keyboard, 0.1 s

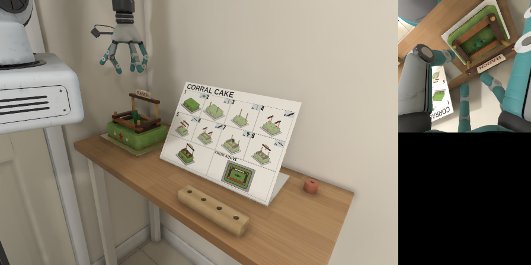R -251 128 878, 0 100 0, 63 0 77, 60, tips 0 -38 147, 113 -37 129, 22 31 147, -22 31 146, -112 -37 129. Base. Camera 1257, 1 39 92, 100 -3 0

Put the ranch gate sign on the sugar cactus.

esc
